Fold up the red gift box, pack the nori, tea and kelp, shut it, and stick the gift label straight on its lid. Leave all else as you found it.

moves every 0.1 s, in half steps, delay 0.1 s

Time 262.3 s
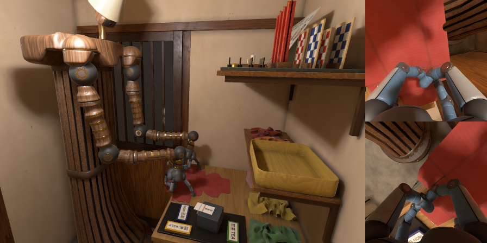C515 R489691534484599503596516477110t500510632i508500647m501639661r492498648e399614506 L509688598477597491409475465112t500493639i499496655m500362661r473500679e422615616

R463502504m495504498 L476500491499492503500m497498499
R477500500m500503498 L483500494m500497498
Rm505499501 Lm504500500
R497500499m508497502 L497500499498498501500m507502501
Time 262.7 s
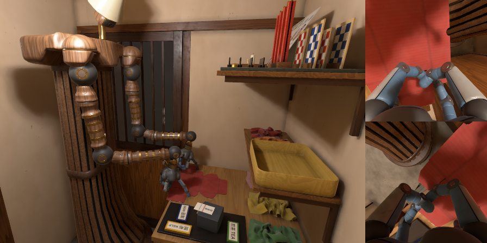C515 R481691535484599504595517475115t500510632i508500647m495644658r492499648e392615504 L505688596477597491411475463115t500493639i499496655m497358659r473500679e418615616

Rm508496502 Lm508503502
Rm508496502 Lm508504502
R496498500m507496502 Lm505504502
R496490500m503496502e505490501 L497490499m500504502e509490499
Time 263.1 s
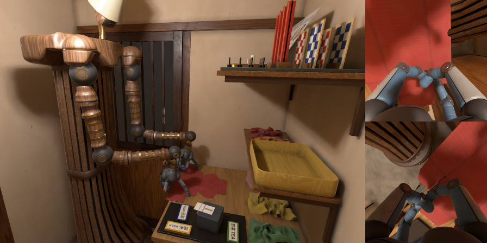C515 R481691535484599504595517474111t500510632i508500647m503640660r492498648e392615504 L505688596477597490411475461114t500494639i499496655m504360660r473500679e417615616

R497478502m499497502e507474503 L497476499m495502501e509474499
R498462501m494500500e507460503 L499460498m492500500e511462498
R498450501m494502499e505458501 L499448498m494497498e508458498
R497446499m497503498e504458500 L497446499m499497498e506458499
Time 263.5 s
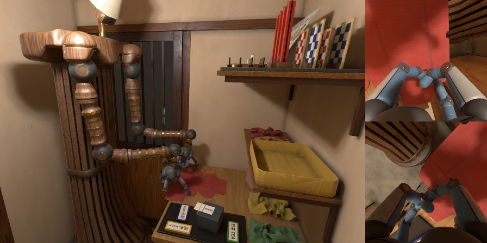C515 R481686535483598505595518475108t500510632i508501647m503637662r492499648e392610505 L505683596477597490411475462111t500494639i499496655m500363662r473500679e418611616

R497454499e503458501 L498454501e506458499
R497458499e503458501 L497458499m502498499e506458499
R499460498e503458501 L497460499e506458499
R499458498e503458501 L499458498e504458500
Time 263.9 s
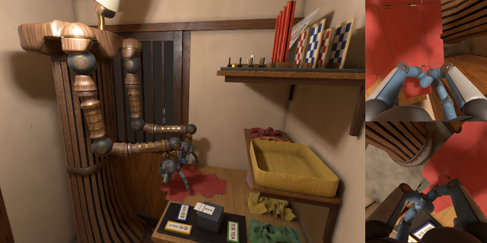C515 R481677535483598505595518475110t500510632i508501647m499639661r492499648e392601505 L505674596477597490411474462112t500494639i499496655m499362661r473500679e418602616

R497458499e503458501 L499456498e504458500
R497460499e503458501 L497458499e504458500
R497466499e503458501 L497466499e504458500
R497476499e503464501 L497478499e506464499
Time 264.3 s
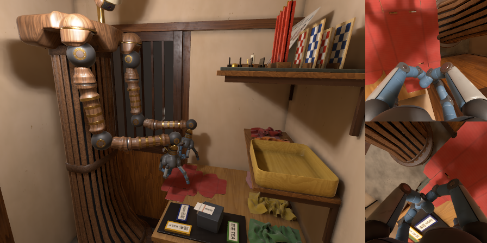C515 R481667535483598505595518475110t500510631i508501647m500639661r492499647e392592505 L505664596477597490411474462113t500493639i499496655m500360661r473500679e418592616

hold
hold
hold
L497496499500500500500
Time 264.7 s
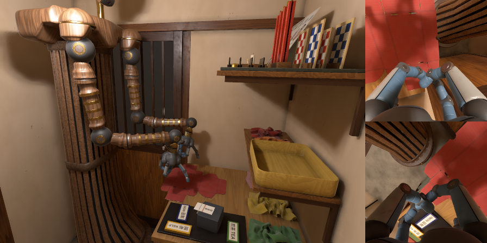C515 R481664535483598505595518475110t500510632i508501647m500639661r492499647e393587505 L505661596476597490411474462113t500493639i499496655m500360661r473500679e418588616

hold
R498498497 L496498500500502500500
R501498490499494498500 L491500501500506500500
R506500478499486498500 L484504500499512498500
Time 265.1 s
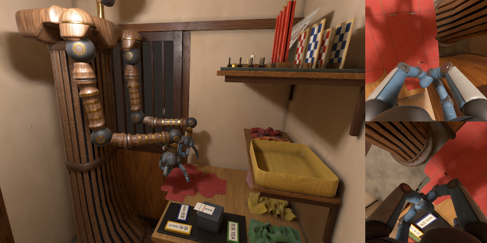C515 R481664535483598504595518475110t500509631i509501647m500639661r492499647e393587505 L505661596476597490411474463114t500494639i499496655m500360661r473500679e418588616

R510500462499476498500 L474508499501520497500
R515498447502468499500 L466510502500528496500
R521498438502464499500 L463512504500534496500
R525500436499464498500 L464516505500536496500
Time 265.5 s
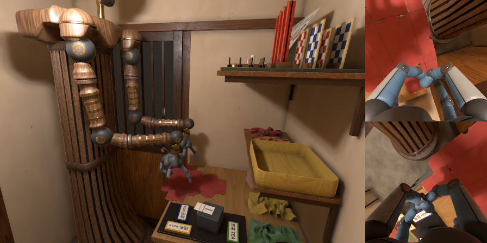C515 R484664526483599502598517495109t500510631i509501647m500639661r492499647e393587504 L499663597477597494405476479114t500494639i499496655m500360661r473500679e413588617

R530500438498462497500 L468516505500536496500
R533498438498462497500 L471516506500536496500
R536498439499462498500 L473516505500534496500
R539500440499462498500 L475516505500534496500
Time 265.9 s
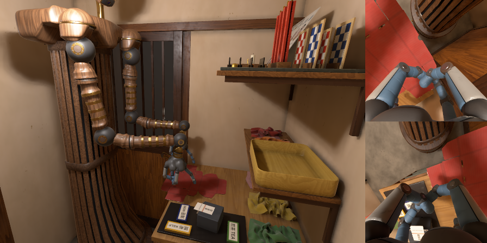C515 R491664512485599497596516523110t500510631i509501646m500639661r492499647e398587504 L493667598479598499402479506114t500494639i499496655m500360661r473500679e406588618

R542500442501462497500 L478516506501536497500
R545500443500464496500 L480516505501536497500
R550500447499464494500 L484514505500534496500
R554506454498464492500 L488514503500534496500
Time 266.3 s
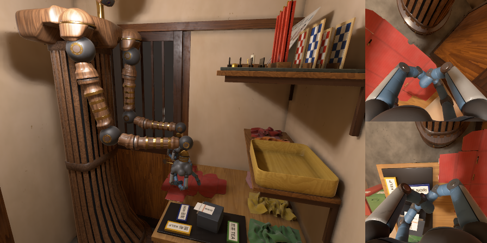C515 R502665499488599494586514550109t500510631i509501646m500639661r492499647e405585503 L489671600482598505407482533113t500493639i499496655m500360661r473500679e401588620

R562512468499464487500 L489514502500536496500
R569518480498466480500 L491518501500534496500
R571520483498468478500 L492522498500530496500
R573520487498468478500 L490526492500526496500
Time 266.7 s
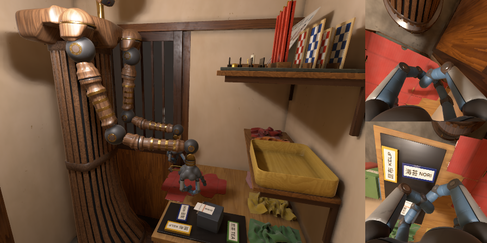C515 R517669492500600491570506571110t500510630i509501646m500639661r492499646e413583502 L487675600487599508418485556113t500493639i499496655m500360661r473500679e397587621

R577518489498468478500 L489532486
R580516490500468477500 L487538482499504498500
R581516491500468477500 L488538484
R583516495500468477500 L490536487
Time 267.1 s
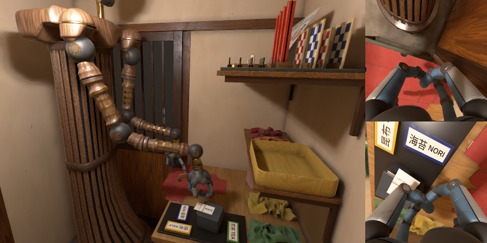C515 R535673489517598493551497586109t500510631i509501646m500639661r492499646e420580501 L485683597489599509424486563114t500494639i499496655m500360661r473500679e396587622

R583512499500468477500 L493532492
R576510499501472478500 L495528496
R558506500501478483500 L497524499
R536502502500486488500 L497518499
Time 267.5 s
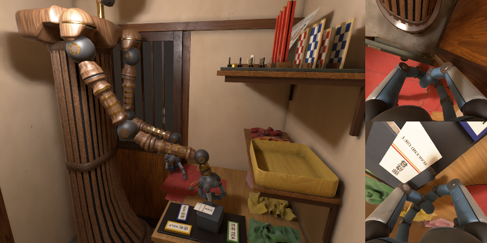C515 R551676488531595498532492594110t500510629i509501645m500639661r492499646e431576498 L484690596489599509424486563114t500494639i499496655m500360661r473500679e398587621

R515498502500494493500 L497510499
R501498502 L496504500
Lr499498500
hold
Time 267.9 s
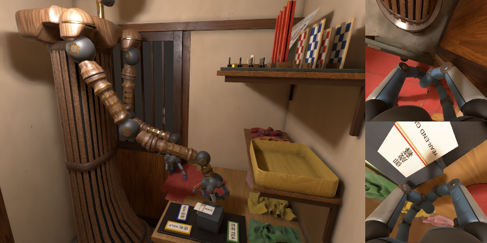C515 R557676488536593500525490596109t500510630i509501645m500639661r492499646e434574497 L484692596490599508423487563114t500493639i499496655m500360660r473500679e398587621

L497504499501500502500
L496510500499500494500
L494516501498500485500
L492522502496500477500
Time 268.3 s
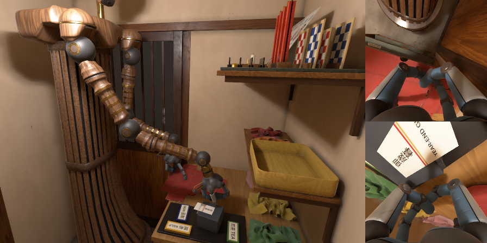C515 R557676488536593500525490596110t500510628i509501644m500639661r491499645e434574497 L484693596495600507423492563114t500493639i499496655m500359660r473500678e396587622

L492526502494500474500
L492528502494500471500
L496528500494500471500
L497528499494500471500
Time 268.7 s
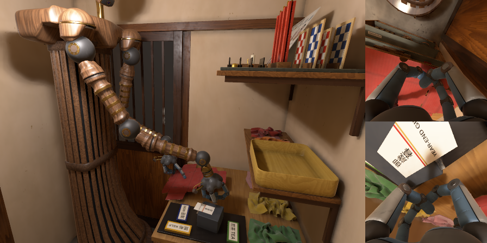C515 R556676489536593500525490596109t500510629i509501644m500639661r491499645e434574497 L484698596516599502423512563114t500493639i499496655m500359660r473499678e385585626

L500528500493500469500
L500528500493500469500
R499500503 L502526499493500472500
R501504513 L503522498494500478500
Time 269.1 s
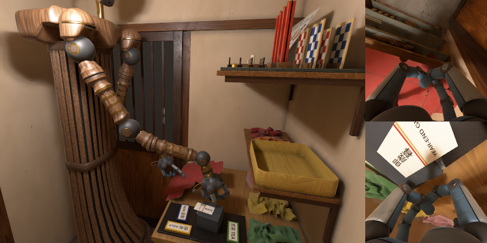C515 R557676489536593500525490596110t500510627i509501643m500639661r491499644e434574497 L485702596537593497428531562115t500494638i499496655m500359660r473499678e376582629

R505512525 L502516499498500485500
R510518536
R510524545 L502504499500500500500
R509526550
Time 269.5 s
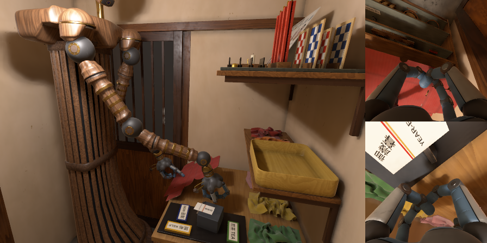C515 R558679494536593500525490596109t500510627i509502643m500639661r491500643e437572499 L486705595549587494433542561115t500494638i499496655m499359660r473499678e373581628

R510522552 L500502500
R511514549
R509508546
R507502535
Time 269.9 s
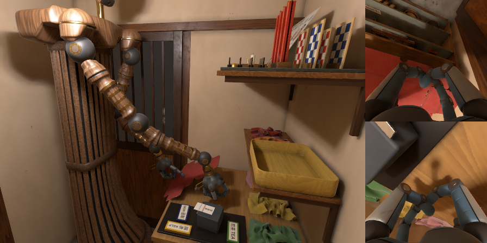C515 R561684505536593500525490596110t500510625i509502641m500639661r491500642e445567503 L486705595549587493433543561115t500493638i499496655m500359660r473499678e373581628

R504500526
R502496511500500500500
R497498502
hold
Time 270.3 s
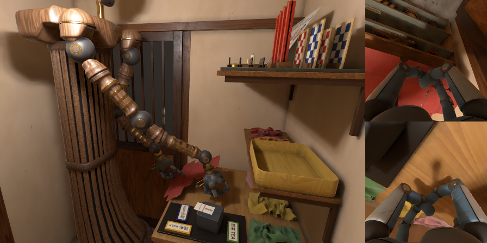C515 R562685511536593500525491596109t500511626i509502641m500639661r491500642e449564505 L486705595549587493433543561114t500493638i499496655m500359660r473499678e373581628

hold
L498494501504500511500
L498488501508500521500
L498482501508500530500r500502501
L497476499510498536500m501503502r499502502
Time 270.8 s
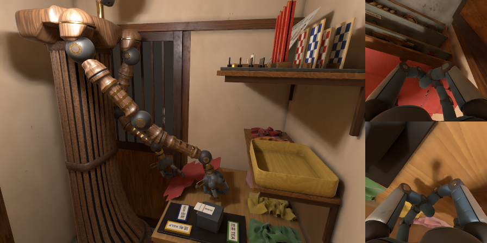C515 R562685510536593500525490596110t500510623i509502639m500639661r491500640e449564505 L485704596541591495430535562114t500492638i498496655m500359660r473499678e374581629

L499476498512498539500m501504502r498503502
L500476500513500541500r497503502
Rm501503498 L500476500515500540500m501504502r496501502
Rm501504498 L499476498517498541500m501503502r496499501
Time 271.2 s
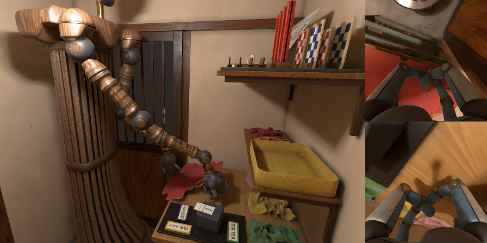C515 R562685510536593500525491596109t500510624i510502639m500639661r491500640e449564505 L484698596517599501424512563113t500493638i498496655m500361661r473502679e382584627

Rm502504498 L502476499518498543500
L502478499518500543500m500498499r502496498
Rm500498501 L503482498515500537500m500498499r502498499
Rm498499500 L503486498514500531500m499498499
